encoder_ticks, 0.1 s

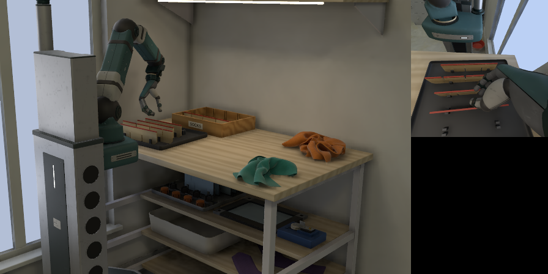R joints -29 31 89 87 -114, 450 173 110, 14 -55 -82, -85 37 -39, 18, tips 15 30 125, 21 63 125, 4 63 125. Torso joints 488. Base. Camera -1056 -1579 587, 70 67 -25, 70 -72 1
1719,2397,3063,3038,750,18,15,30,125,21,63,125,4,63,125,488,0,0,2048

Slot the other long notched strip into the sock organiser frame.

1707,2378,3114,3081,569,18,15,30,125,21,63,125,4,63,125,488,0,0,2048
